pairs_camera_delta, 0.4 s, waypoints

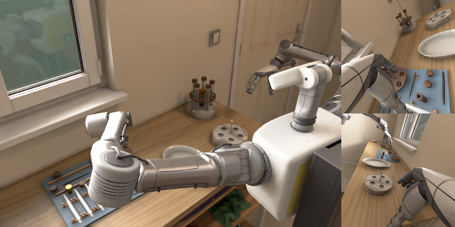R 465 -109 1601, -11 97 20, -97 -6 -23, 104, tips 9 -10 133, 25 112 135, 6 113 135, -11 113 131. L -199 149 1209, -3 82 57, -19 55 -81, 104, tips 9 10 133, 25 -112 135, 6 -113 135, -11 -113 131. Base. Camera 1799, -1 -84 -54

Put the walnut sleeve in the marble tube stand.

R: position x=+0 y=+0 z=+0 thumb thumb_x=+0 thumb_y=+0 thumb_z=+0 index index_x=+0 index_y=+0 index_z=+0 middle middle_x=+0 middle_y=+0 middle_z=+0 ring ring_x=+0 ring_y=+0 ring_z=+0 | L: position x=+5 y=+5 z=-6 rotation rx=-1.9 ry=+0.1 rz=-2.4 | base forward=+0 left=+0 turn_left=+0.0
